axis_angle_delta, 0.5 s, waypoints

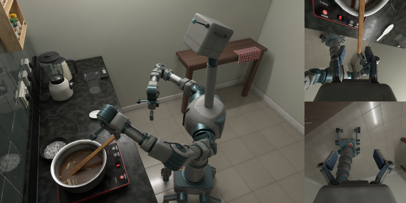R 360 -131 182, 0 0 -100, 0 -100 0, 96. L 521 280 466, 8 -35 -93, 68 -67 30, 55. Base. Camera 287 927 1271, 5 -74 -67, -100 -7 0

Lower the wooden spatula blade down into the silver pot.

done
